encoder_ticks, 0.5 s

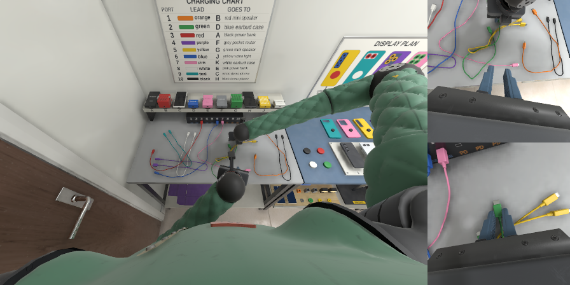R joints 82 49 -125 120 30 -63 105, 647 -239 817, 47 -7 -88, -15 -99 0, 15. L joints 1 8 -62 136 -20 -94 31, 401 -151 945, 61 -28 -74, -42 -91 1, 21. Torso joints 801. Base. Head -9 54. Camera 131 -16 1550, 57 -9 -82, -16 -99 0
2984,2601,628,3410,2387,1332,3248,15,2058,2134,1346,3597,1815,975,2398,21,801,0,0,2048,1941,2666

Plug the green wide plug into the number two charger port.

3042,2582,656,3457,2464,1278,3239,0,2058,2134,1347,3597,1816,976,2398,21,801,0,0,2048,1942,2666
